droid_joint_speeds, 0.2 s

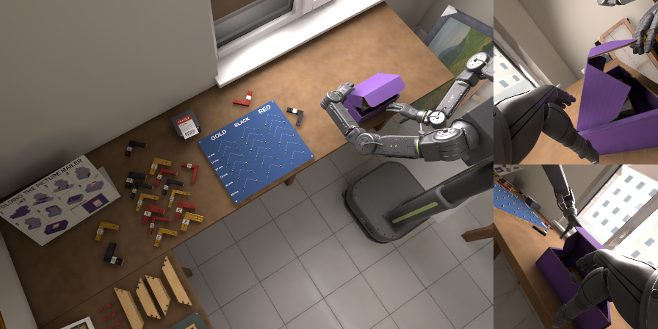R joints 49 25 -123 114 -34 -79 108, 340 12 868, 40 18 -90, 82 36 44, 81, tips 12 -10 103, 18 89 104, 4 90 105, -11 90 102, -24 87 86. L joints 34 25 -32 54 100 -66 -82, 550 147 882, 0 -40 -92, -31 87 -38, 81, tips 13 11 103, 17 -88 105, 4 -90 105, -10 -90 102, -23 -87 86. Torso joints 849. Base. Camera 60 1050 2444, 27 -17 -95, -53 -85 -1

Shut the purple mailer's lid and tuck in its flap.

[-0.18, 0.33, 0.49, 0.45, -0.11, 0.42, -0.69, 0.00, 0.000, 0.000, 0.000, 0.000, 0.000, 0.000, 0.000, 0.000, 0.000, 0.000, 0.000, 0.000, 0.000, 0.000, 0.000, -0.03, -0.16, -0.01, -0.10, 0.01, 0.09, -0.05, 0.00, 0.000, 0.000, 0.000, 0.000, 0.000, 0.000, 0.000, 0.000, 0.000, 0.000, 0.000, 0.000, 0.000, 0.000, 0.000, -0.003, 0.000, 0.000, 0.00]
